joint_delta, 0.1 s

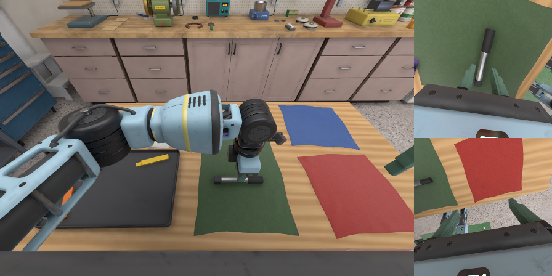R joints -3 93 48 128 107 -107 42, 323 -410 1098, 0 -1 -100, 0 -100 1, 110. L joints 102 -3 -88 87 80 -92 -1, 411 -101 925, 0 0 -100, -100 1 0, 34. Torso joints 446. Base. Head 0 49. Camera 169 0 1357, 66 0 -75, 0 -100 0

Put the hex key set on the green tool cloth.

R500500500500500500500500 L506529509531507491501504 B500500500
